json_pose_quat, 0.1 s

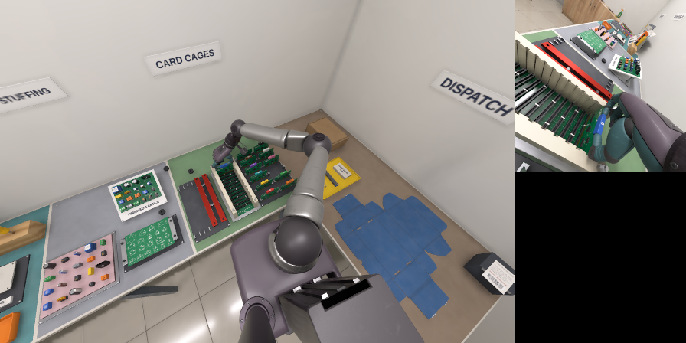R 562 115 76, 3 1 -100, -16 99 0, 22, tips 17 21 107, 17 71 107, 6 45 63, -10 42 56, -22 41 51. Base. Camera 9 129 823, 52 -19 -84, -34 -94 0
{"arm": {"position": [0.562, 0.115, 0.076], "rotation": [0.013, -0.078, 0.997, 0.003], "gripper": 0.022, "thumb": [0.017, 0.021, 0.107], "index": [0.017, 0.071, 0.107], "middle": [0.006, 0.045, 0.063], "ring": [-0.010, 0.042, 0.056], "little": [-0.022, 0.041, 0.051]}, "base": [0.000, 0.000, 0.000]}

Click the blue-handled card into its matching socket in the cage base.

{"arm": {"position": [0.562, 0.114, 0.061], "rotation": [0.013, -0.078, 0.997, 0.002], "gripper": 0.007, "thumb": [0.017, 0.029, 0.104], "index": [0.018, 0.063, 0.105], "ring": [-0.010, 0.043, 0.056]}}
